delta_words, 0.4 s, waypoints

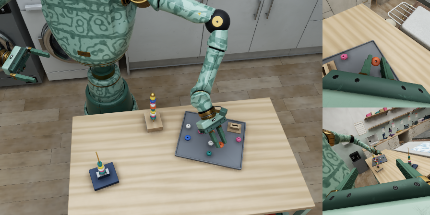R -461 887 861, 96 7 -25, -26 14 -96, 110. L 246 1124 670, 42 68 -59, -81 -1 -59, 25. Base. Camera 1204, 0 80 60, 100 0 0

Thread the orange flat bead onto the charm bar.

R right 0 tipaway 0 L left 98 up 36 near 20 tipaway 0 close 4 B500500500
